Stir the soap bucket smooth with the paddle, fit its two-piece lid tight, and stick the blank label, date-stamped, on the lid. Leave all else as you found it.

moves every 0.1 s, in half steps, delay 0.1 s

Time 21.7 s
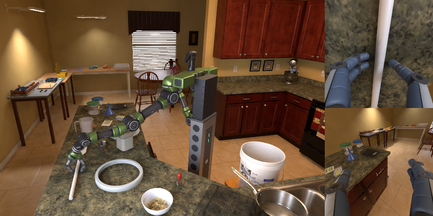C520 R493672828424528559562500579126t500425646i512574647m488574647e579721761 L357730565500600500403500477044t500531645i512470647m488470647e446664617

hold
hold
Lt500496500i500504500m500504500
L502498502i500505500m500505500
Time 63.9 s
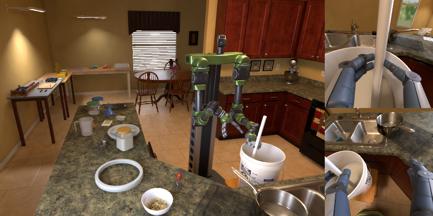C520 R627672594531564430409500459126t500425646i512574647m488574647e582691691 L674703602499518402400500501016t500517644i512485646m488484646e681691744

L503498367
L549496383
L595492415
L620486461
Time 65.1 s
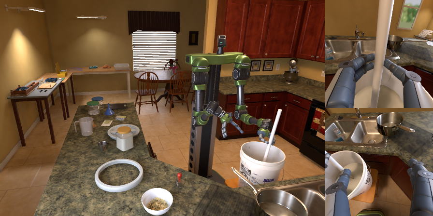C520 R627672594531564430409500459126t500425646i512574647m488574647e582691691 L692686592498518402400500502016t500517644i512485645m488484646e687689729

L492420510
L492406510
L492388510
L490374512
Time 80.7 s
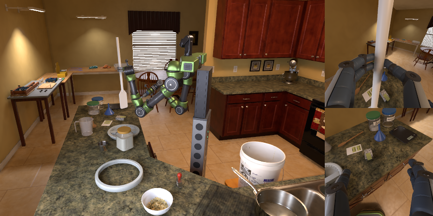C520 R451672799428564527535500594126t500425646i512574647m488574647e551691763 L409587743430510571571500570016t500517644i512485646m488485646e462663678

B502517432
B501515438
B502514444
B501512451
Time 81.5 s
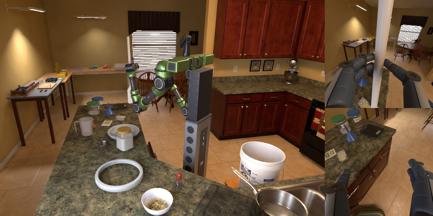C520 R482672819440564548562500578126t500425646i512574647m488574647e566691753 L424587778455510589589500545016t500517644i512485646m488485646e454663701

B500503488
hold
hold
hold
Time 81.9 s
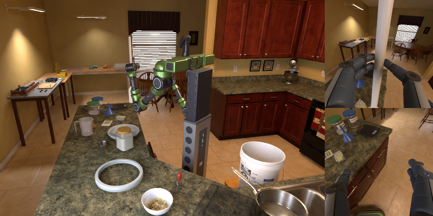C520 R485672820442564549565500576126t500425646i512574647m488574647e568691751 L426587781458510590591500542016t500517644i512485646m488485646e454663704

hold
hold
L486496481500490500500
L468494462500480500500
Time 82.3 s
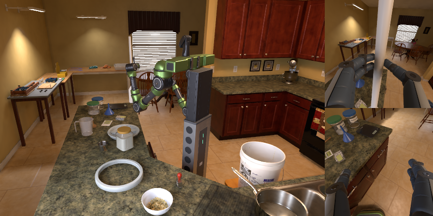C520 R485672820442564549564500576126t500425646i512574647m488574647e568691751 L426587781458510590591500542016t500517644i512485646m488485646e454663704

L442490437500466500500
L421486416500454498500
L405486397500444498500t500476488m500523489
L394484385500438498500
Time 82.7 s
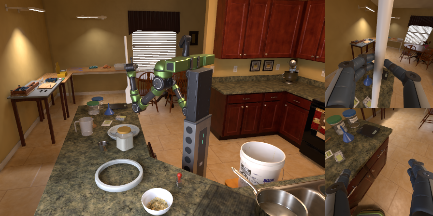C520 R485672820442564549564500576126t500425646i512574647m488574647e568691751 L416586772442511581581500558016t500517644i512485646m488485646e452663702

L392486375500434498500
L391488369500434500500
L396492364500434500500
L398494362500434500500
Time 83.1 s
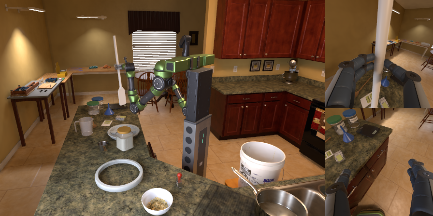C520 R485672820442564549564500576126t500425646i512574647m488574647e568691751 L398584752418511556557500582015t500517644i512485646m488485646e448662697

L401496359500434498500
L405500356500434498500
L409504356500434498500
L410510353500434500500
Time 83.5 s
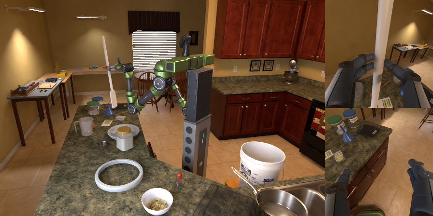C520 R485672820442564549564500576126t500425646i512574647m488574647e568691751 L381584729404512524524499597015t500517644i512485646m488485646e444662692

L414514352500436500500
L416518350500436498500
L420522349500436498500
L423528348500434498500
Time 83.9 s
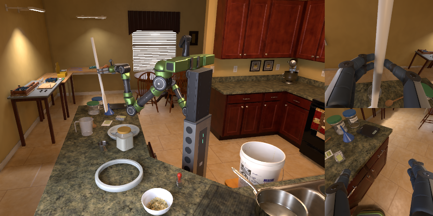C520 R485672820442564549564500576126t500425646i512574647m488574647e568691751 L367587705401513490490499599016t500517644i512485646m488485646e442663686

L428534350500434498500
L432540349500434498500
L436546348501434496500
L440552347503434495500
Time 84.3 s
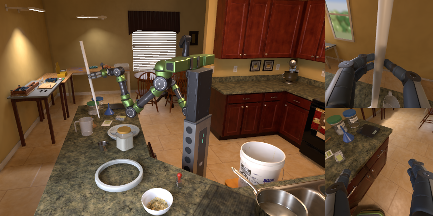C520 R485672820442564549564500576126t500425646i512574647m488574647e568691751 L355593680411515456455500590016t500517644i512485646m488485646e441665680

L446562348503434495500
L450568349505436495500
L457578352505436495500
L462584355509436494500
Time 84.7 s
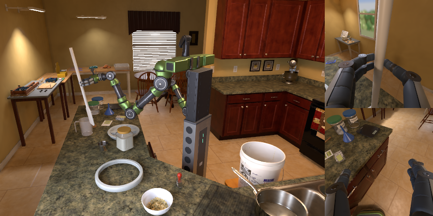C520 R485672820442564549564500576126t500425646i512574647m488574647e568691751 L346603656433518428427499568016t500517644i512485646m488485646e440666674

L469594359511438494500
L473600363513440493500
L480608367515442493500
L485614370519444494500
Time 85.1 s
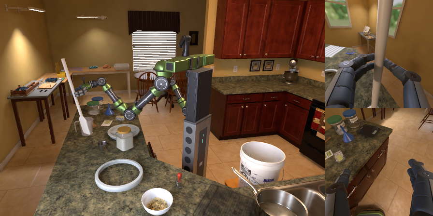C520 R485672820442564549564500576126t500425646i512574647m488574647e568691751 L341618633461525411408499540016t500517644i512485646m488485646e439665667

L493614371525446493500
L501612369533448493500
L509604367542454495500
L517604368549460498500
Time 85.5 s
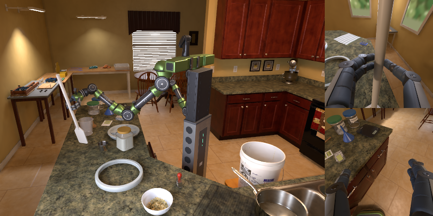C520 R485672820442564549564500576126t500425646i512574647m488574647e568691751 L340637611490539408401500511016t500517644i512485645m488485646e435663660

L523608375555468501500
L529618384560476502500
L530628398560484504500
L530638410560490506500
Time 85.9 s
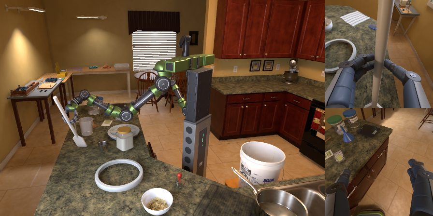C520 R485672819442564549564500576126t500425646i512574647m488574647e568691751 L343656592506564424400500493015t500517644i512485645m488485646e433660649

L530648420558494506500
L532652428557494507500
L533654434553494507500
L532654440553494507500
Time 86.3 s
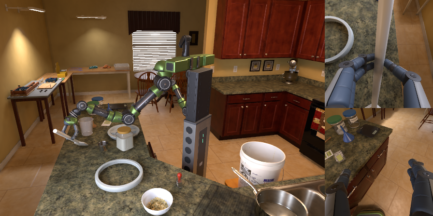C520 R485672820442564549564500576126t500425646i512574647m488574647e568691751 L347680579507585448401501488016t500517644i512485645m488485646e437662637

L532646446549494508500
L531634453545492509500
L529616461539492508500
L526600468532492508500
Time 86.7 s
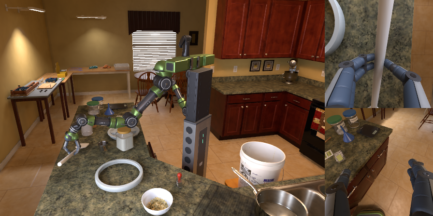C520 R485672819442564549564500576126t500425646i512574647m488574647e568691752 L351704571505596472401500485016t500517644i512485645m488485646e442663628

L523584475528494506500
L520572477524494505500
L517558482519494504500
L515550485517494505500
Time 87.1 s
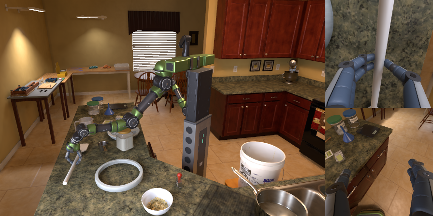C520 R485672820442564549564500576126t500425646i512574647m488574647e568691752 L354719567503599487402500481016t500517644i512485645m488485646e444662623

L514544487515496503500
L514540489513496503500
L512536489511496504500
L512532489511496504500
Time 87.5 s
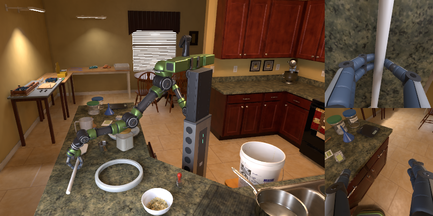C520 R485672820442564550564500576126t500425646i512574647m488574647e568691752 L356726565502600496402501479016t500517644i512485646m488485646e444660619

L511522494
hold
hold
hold
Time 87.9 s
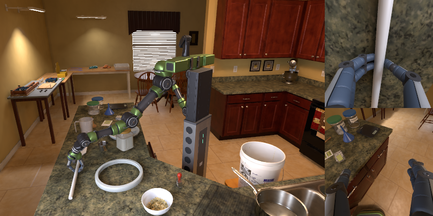C520 R485672819442564550564500576126t500425646i512574647m488574647e568691752 L357730564500600500403500477016t500517644i512485646m488485646e444658617

hold
hold
hold
L503494504
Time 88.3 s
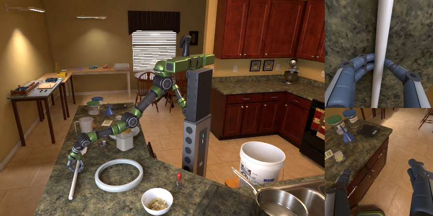C520 R485672820442564550564500576126t500425646i512574647m488574647e568691752 L357730564500600500403500477016t500517644i512485646m488485646e444658617

hold
hold
hold
hold
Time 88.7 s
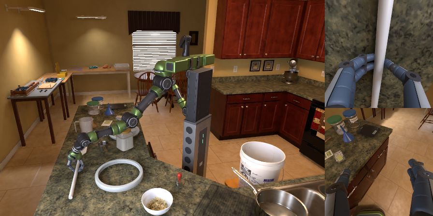C520 R485672820442564550564500576126t500425646i512574647m488574647e568691752 L357730564500600500403500477016t500517644i512485646m488485646e444659617

L504498501t500487495i500511496m500512495
Lt500499500i500501500m500501500
Lt500501500i500499500m500499500
Lt500502500i500497500m500497500
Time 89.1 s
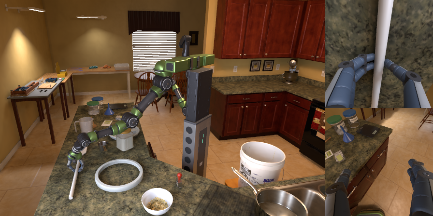C520 R485672820442564550564500576126t500425646i512574647m488574647e568691752 L357730565500600500403500477018t500519645i512484646m488484646e444659617

Lt500503500i500497500m500497500
Lt500508500i500491500m500491500
Lt500511500i500489500m500489500
Lt500508500
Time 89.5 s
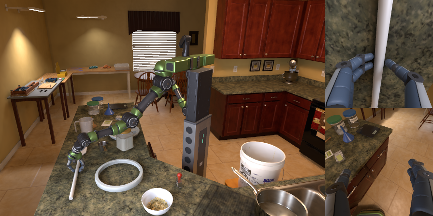C520 R485672820442564550564500576126t500425646i512574647m488574647e568691752 L357730565500600500403500477030t500525645i512478646m488478646e444659617

hold
hold
L502486500
L502462500
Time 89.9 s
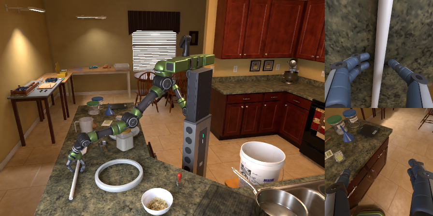C520 R485672820442564550564500576126t500425646i512574647m488574647e568691752 L357730565500600500403500477043t500530645i512471646m488471646e444659617

L505432505500502502500
L507400515498506502500t500501501
R505500503 L518394545495516507500
L531404588491532514500
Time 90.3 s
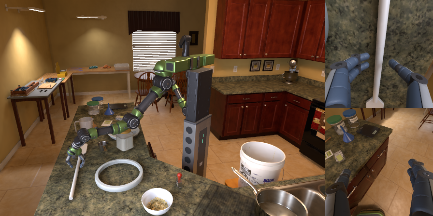C520 R485672819442564550564499576126t500425646i512574647m488574647e568691752 L357719566499600499402499479043t500531645i512471646m488471646e446661618

L545428628488548519500
R503498504 L554444652486558523500
L556454660485562526500
L557458664485564526500
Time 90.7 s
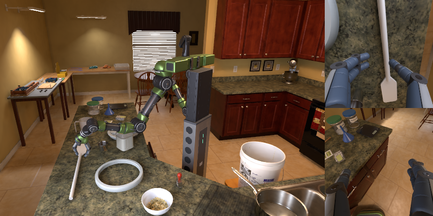C520 R485672820442564550565500576126t500425646i512574647m488574647e568691752 L363708584488599494401488504044t500532646i512471646m488471646e457674629

L556460662485564526500
R504500501 L556462662485564526500
L556462662485564526500
L556462662485564526500
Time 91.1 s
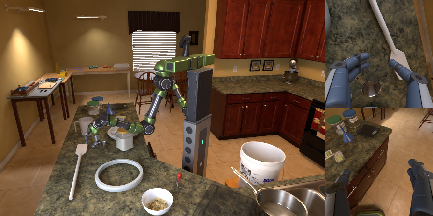C520 R485672820442564550565499576126t500425646i512574647m488574647e567691752 L371702610471596492411477538044t500532646i512471646m488471646e472685642

R502500502 L554460662485564526500
R502500502 L554462662485564526500
L554462662487564525500
R502498502 L554462662487564525500
